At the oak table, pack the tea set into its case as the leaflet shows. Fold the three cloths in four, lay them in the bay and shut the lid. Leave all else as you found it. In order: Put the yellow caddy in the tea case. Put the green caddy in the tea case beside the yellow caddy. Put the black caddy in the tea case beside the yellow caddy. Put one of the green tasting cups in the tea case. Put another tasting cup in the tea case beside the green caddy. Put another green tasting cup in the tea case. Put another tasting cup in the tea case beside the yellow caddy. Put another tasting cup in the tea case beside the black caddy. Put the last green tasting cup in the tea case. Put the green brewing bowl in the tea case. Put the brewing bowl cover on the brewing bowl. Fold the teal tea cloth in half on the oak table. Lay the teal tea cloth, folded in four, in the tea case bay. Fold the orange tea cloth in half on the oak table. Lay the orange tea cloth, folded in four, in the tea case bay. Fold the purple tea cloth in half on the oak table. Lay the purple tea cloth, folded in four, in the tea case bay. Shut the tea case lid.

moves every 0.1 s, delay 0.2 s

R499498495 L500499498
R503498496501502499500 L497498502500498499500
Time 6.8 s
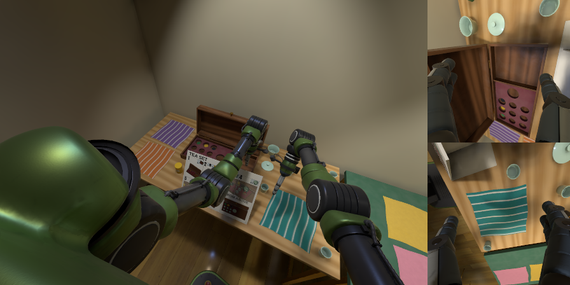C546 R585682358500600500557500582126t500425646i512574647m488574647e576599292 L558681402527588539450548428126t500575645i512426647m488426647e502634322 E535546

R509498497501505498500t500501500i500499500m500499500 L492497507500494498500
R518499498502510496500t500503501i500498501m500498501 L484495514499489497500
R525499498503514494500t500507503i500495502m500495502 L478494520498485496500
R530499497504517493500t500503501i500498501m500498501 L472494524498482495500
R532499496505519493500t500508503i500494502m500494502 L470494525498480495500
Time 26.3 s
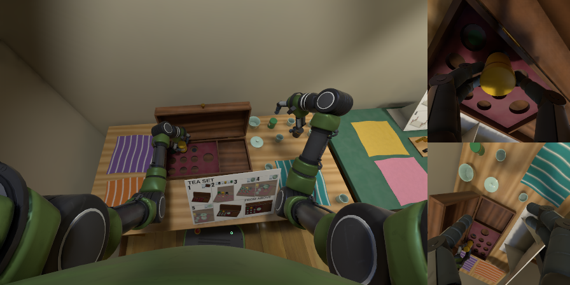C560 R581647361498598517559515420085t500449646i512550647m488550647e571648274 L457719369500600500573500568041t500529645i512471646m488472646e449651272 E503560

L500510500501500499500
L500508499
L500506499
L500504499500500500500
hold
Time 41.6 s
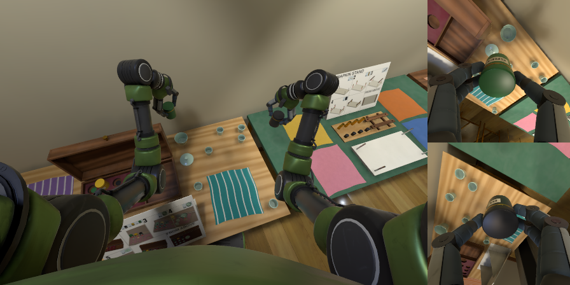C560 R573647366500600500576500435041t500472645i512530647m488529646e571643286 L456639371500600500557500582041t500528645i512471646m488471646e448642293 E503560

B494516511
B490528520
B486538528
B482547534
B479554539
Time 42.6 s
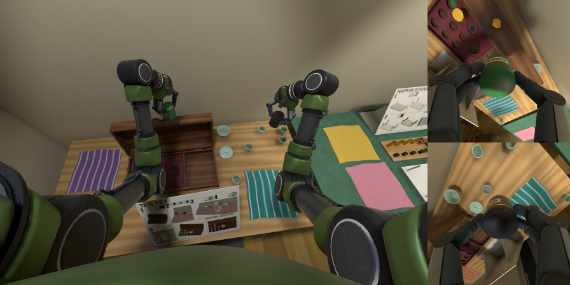C560 R573647365500600500576500435041t500472645i512530647m488529646e576643286 L456639370500600500557500582041t500528645i512471646m488471646e453642294 E503560

B481550537
B484543532
B488533525
B492522516
B496511508
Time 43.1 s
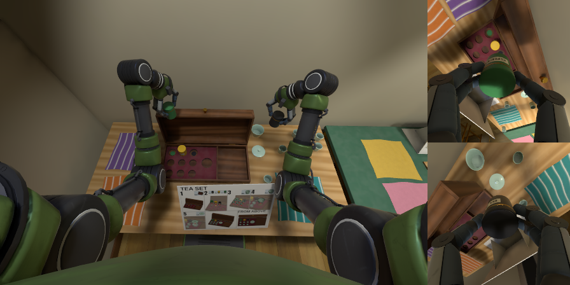C560 R574647366501600500576500435041t500472645i512530647m488529646e575643287 L457639371501600500557500582041t500528645i512471646m488471646e453642294 E503560

hold
hold
hold
hold
hold
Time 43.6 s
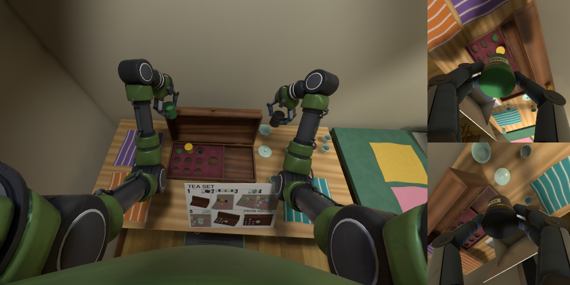C560 R573647366500600500576500435041t500472645i512530647m488529646e570643286 L456639371500600500557500582041t500528645i512471646m488471646e448642293 E503560

hold
hold
hold
hold
L500508496
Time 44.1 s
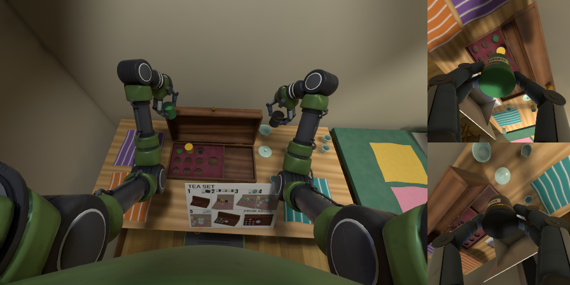C560 R573647366500600500576500435041t500472645i512530647m488529646e571643287 L456639371500600500557500582041t500528645i512471646m488471646e449642293 E503560

L498518493500501500500
L496533488
L495543485500502500500
L495550483500502500500
L496551483500502500500
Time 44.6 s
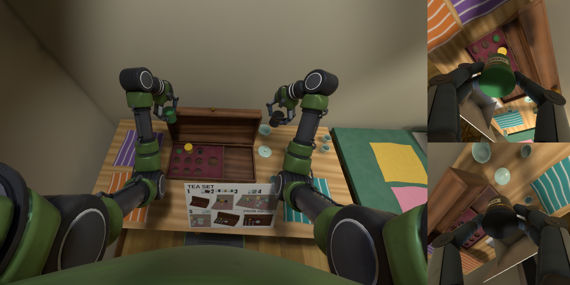C560 R573647366500600500576500435041t500472645i512530647m488529646e571643286 L455647369500600500557500582041t500528645i512471646m488471646e448645288 E503560

L496551484500502500500
L496552485
L495553488501502500500
L495553492
L495553497
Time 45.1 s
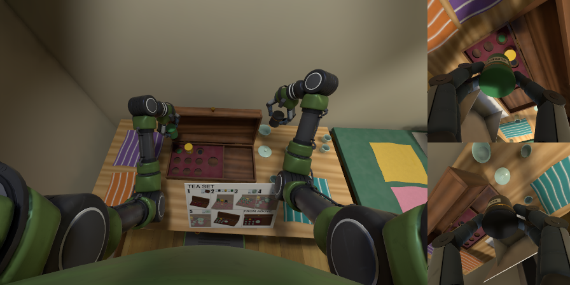C560 R573647366500600500576500435041t500472645i512530647m488529646e571643287 L453670362500600499560500580041t500528645i512471646m488471646e448651272 E503560

L495553502
L495553506
L495552508
L497551512
L498549514
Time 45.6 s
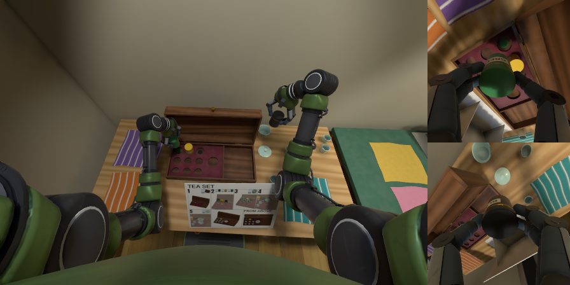C560 R573647366500600500576500435041t500472645i512530647m488529646e571643287 L451694363500600500561500579041t500528645i512471646m488471646e448653264 E503560

L499543513
L500536509
L500526506
L500517503
L500509500
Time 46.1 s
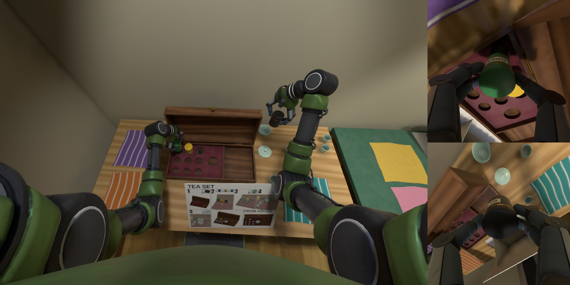C560 R573647366500600500576500435041t500472645i512530647m488529646e571643286 L450714368500600500561500580041t500528645i512471646m488471646e448652267 E503560

hold
L500500499
hold
hold
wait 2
L499499499
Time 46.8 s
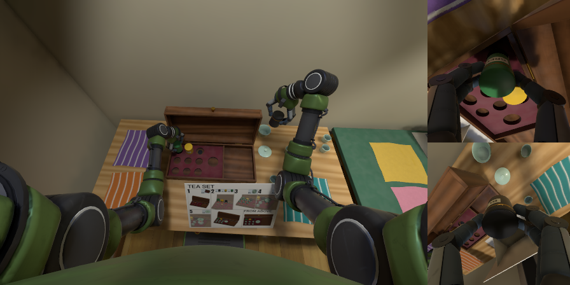C560 R573647366500600500576500435041t500472645i512530647m488529646e571643287 L450718369500600500561500580041t500528645i512471646m488471646e448652269 E503560

hold
L499499499
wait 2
L499501499
L499504500
L499507500
L499510500
L499512499
L499512499
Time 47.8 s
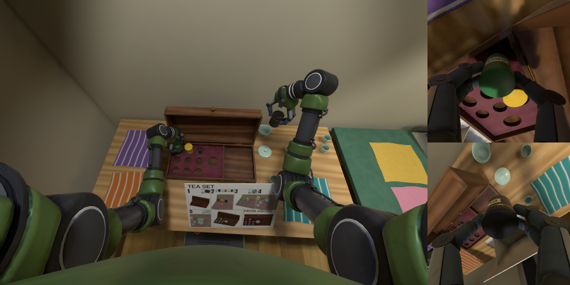C560 R573647366500600500576500435041t500472645i512530647m488529646e571643287 L450719369500600500561500580041t500528645i512471646m488471646e448652269 E503560

L500510499500500500500
L500508499
L500506499
Ri500489497m500492499 L500504499
hold
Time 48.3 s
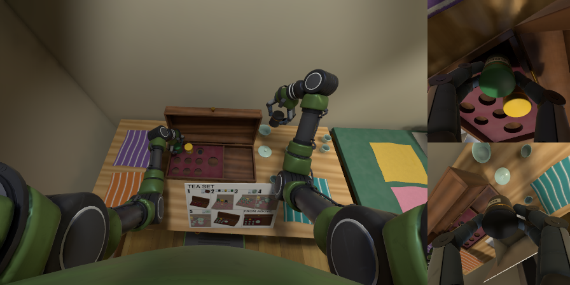C560 R573647366500600500576500435041t500472645i512530647m488529646e571643287 L450724369500600500561500580041t500528645i512471646m488471646e447652270 E503560

hold
hold
Lt500493499i500506499m500507499
Lt500498500i500502500m500503500
Lt500501500i500499500m500499500
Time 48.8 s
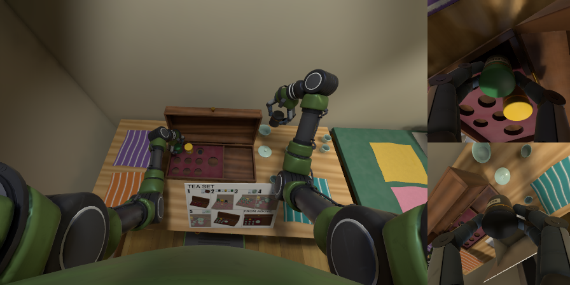C560 R573647366500600500576500435041t500471645i512529646m488528647e571643287 L450726369500600500561500579041t500528645i512471646m488471646e447652271 E503560

Lt500502500i500498500m500498500
Lt500503500i500496500m500496500
Lt500504500i500496500m500495500
Lt500508500i500494500m500494500
Li500495500m500495500
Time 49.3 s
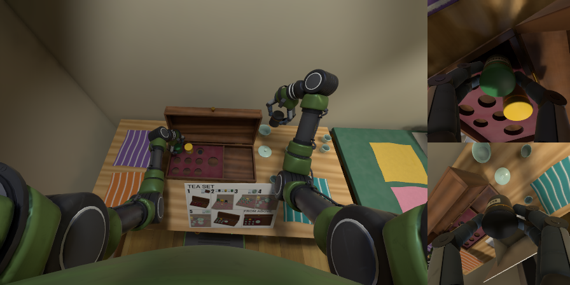C560 R573647366500600500576500435041t500471645i512529646m488528647e571643287 L450726369500600500561500580046t500531645i512469646m488469647e447652271 E503560

L500500499
hold
hold
hold
R490501498 L500489499
R479504496 L500477499t500502500
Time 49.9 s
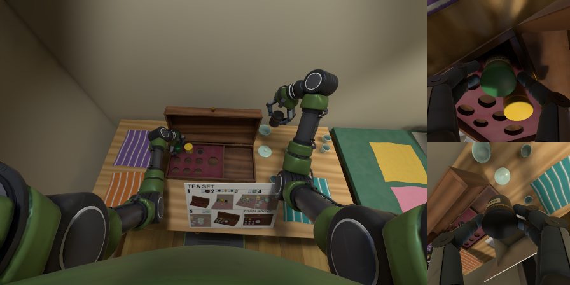C560 R573647366500600500576500435041t500471645i512529646m488528647e571643287 L450726369500600500561500579059t500538645i512463646m488463647e447652271 E503560

R463508494 L500461496t500501500
R452510492 L499451493
R446512492 L498444489
R444512492 L497442486
R444513493 L496442486
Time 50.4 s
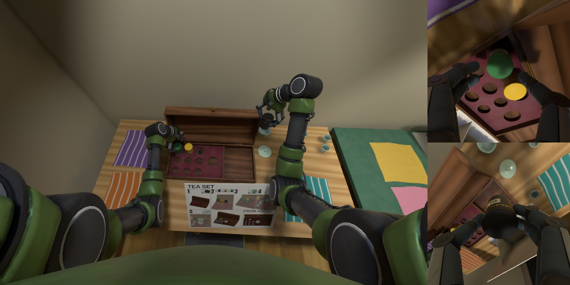C560 R560650364500600500576500435041t500471645i512529646m488528647e566645284 L450712368500600501561500579060t500539645i512463646m488463647e448652268 E503560

R444513493 L493442489
R445515493 L491442492
R447519493500499501500 L489442494
R449524494500498501500 L488442496
R451529495500497500500 L487442498499501500500t500501500i500498500m500498500
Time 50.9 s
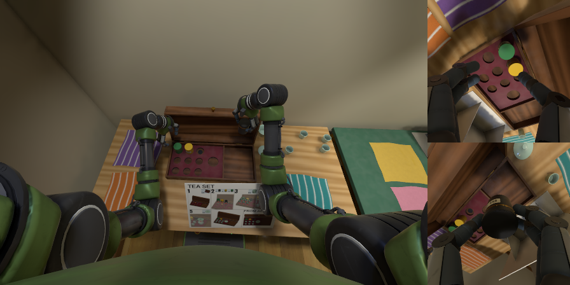C560 R535657361500600500576499435041t500471645i512529646m488528647e557647278 L447687363500600501561499580060t500539645i512463646m488462647e448653265 E503560

R453532496500496500500 L487443504499502500500
R454533496501496500500 L487443510499503500500t500502500i500497500m500497500
R454533497501496501500 L486444516500504500500t500502500
R454533497501496501500 L486446517500505500500t500503500i500497500m500497500
R454533497500496501500 L487453516500505500500t500502500m500498500
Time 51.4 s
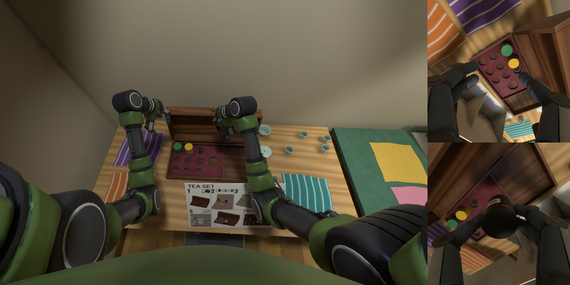C560 R514670360501600500579499439041t500471645i512529646m488528647e551649274 L441661365500600500563500578063t500541645i512461646m488460647e445650276 E503560

R455534497500496500500 L490461513499504500500
R459537500 L493472509
R463540504501498501500 L496480505500502500500
R468544508 L498489502
R472546511
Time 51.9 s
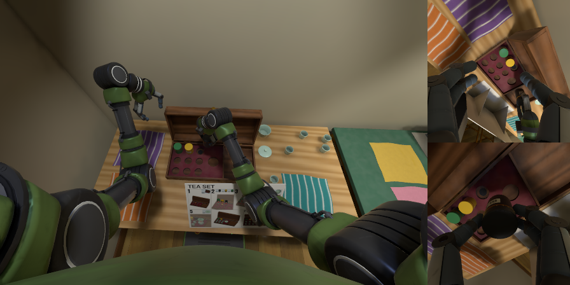C560 R494686359501600499582499443041t500471645i512529646m488528647e546648273 L437644371500600500567500574067t500543645i512459646m488459647e440642292 E503560

R479548515
R486548517
R494544515
R499537512
R502527507
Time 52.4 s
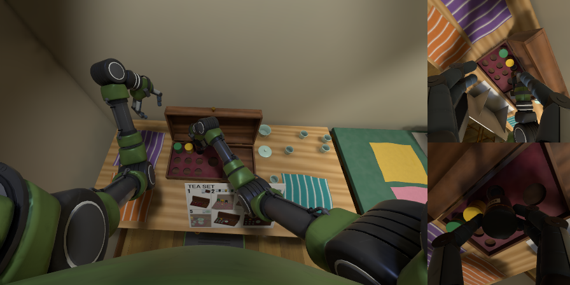C560 R483707365500600500583499444041t500471645i512529646m488528647e540644279 L436642372500600500568500574067t500543645i512459646m488459647e439641294 E503560

R502518503
R502509501
hold
hold
hold
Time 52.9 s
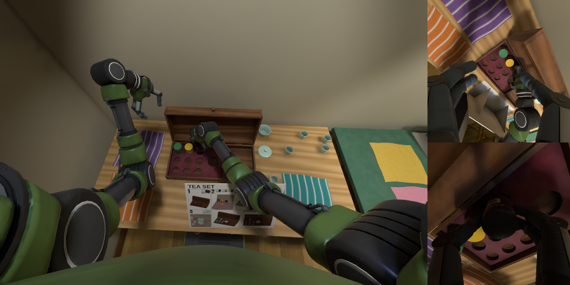C560 R483718368500600500583500444041t500471645i512529646m488528647e538641284 L436642372500600500568500574067t500543645i512459646m488459647e439641294 E503560

hold
hold
L502499498
L503499498
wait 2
Ri500491498m500492498
hold
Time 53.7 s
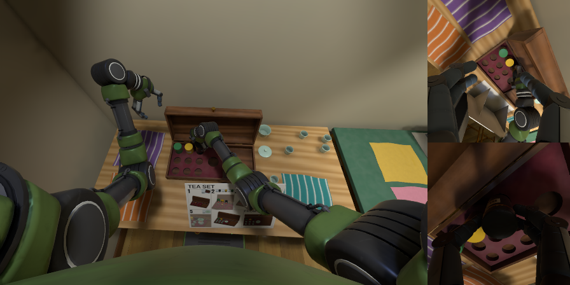C560 R483718368500600500583500444041t500471645i512529646m488528647e538641284 L436642372500600500568500574067t500543645i512459646m488459647e439641294 E503560

hold
R500501498
R500503497
R500507496
R500509496
R500511496
R500511498
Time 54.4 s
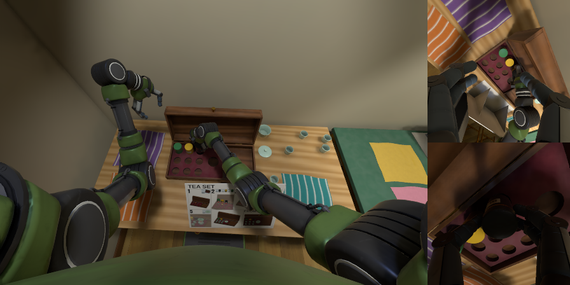C560 R483719368500600500583500444041t500471645i512529646m488528647e537641284 L436642372500600500568500574067t500543645i512459646m488459647e439641294 E503560

R501510498
R501508499
R501505499
R501503500
hold
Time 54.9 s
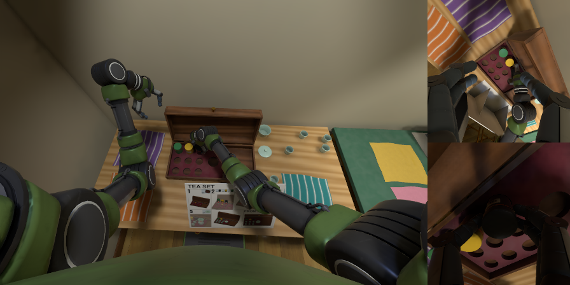C560 R483724367500600500583500444041t500471645i512529646m488528647e537641285 L436642372500600500568500574067t500543645i512459646m488459647e439641294 E503560

hold
R501499498
hold
hold
hold
hold
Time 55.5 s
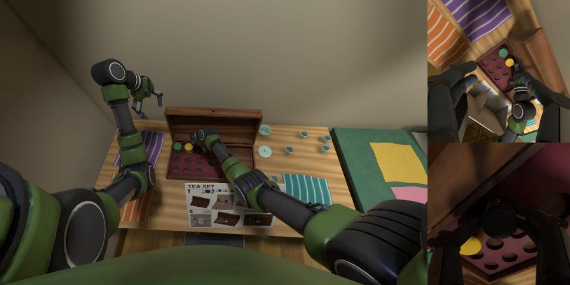C560 R483725367500600500583500444041t500471645i512529646m488528647e536640285 L436642372500600500568500574067t500543645i512459646m488459647e439641294 E503560

Rt500505499i500495499m500496499
Rt500499500i500499500m500499500
Rt500498500i500502500m500502500
Rt500498500i500503500m500503500
Rt500497500i500504500m500504500
Rt500492500i500508500m500508500
Ri500506500
hold
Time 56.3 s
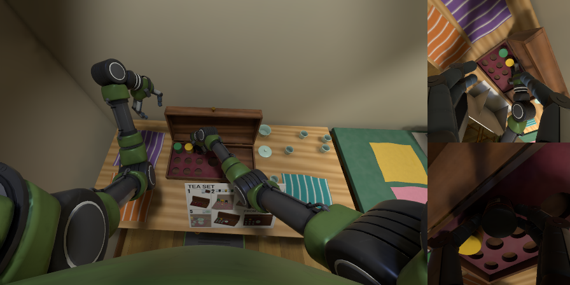C560 R483725367500600500583500444048t500467645i512533646m488532647e536640285 L436642372500600500568500574067t500543645i512459646m488459647e439641294 E503560

hold
hold
hold
hold
R501489499
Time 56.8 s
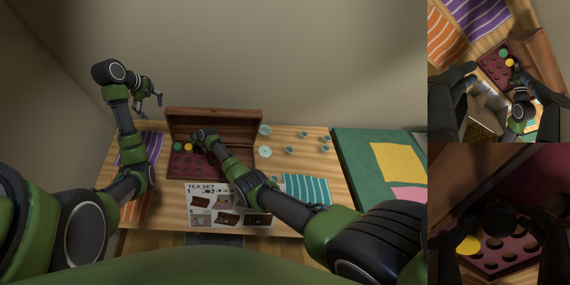C560 R483725367500600500583500444060t500461645i512538646m488538647e536640285 L436642372500600500568500574067t500543645i512459646m488459647e439641294 E503560

R501478499
R500462497
R501452493
R501445488
R503444486
R510446485
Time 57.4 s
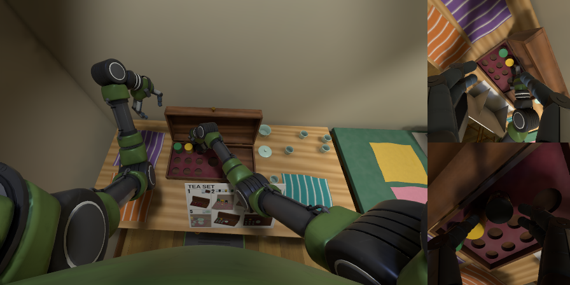C560 R482715366500600500583500444060t500461645i512538646m488538647e538643281 L436642372500600500568500574067t500543645i512459646m488459647e439641294 E503560

R519448486
R527451489
R533453491
R537456493
R541458494
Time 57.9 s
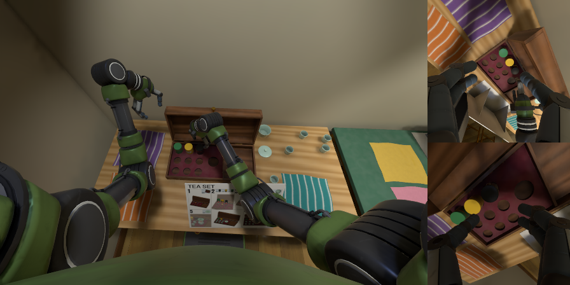C560 R488691361500600501583501444060t500461645i512538646m488538647e543647275 L437642372500600500568500574067t500543645i512459646m488459647e439641294 E503560

R544461497
R546464498
R547466500
R548466500
R548466501
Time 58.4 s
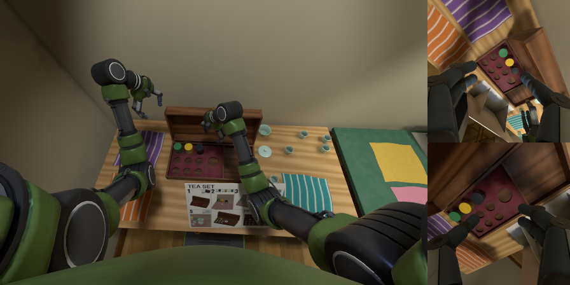C560 R505673359499600501583501444060t500461645i512538646m488538647e549648273 L436642372500600500568500574067t500543645i512459646m488459647e439641294 E503560

R548466501i500501500m500501500
R549469501499501499500
R551472501499503499500t500499500i500502500m500502500
R553478503500505499500
R555483504500507500500t500498500i500502500m500502500
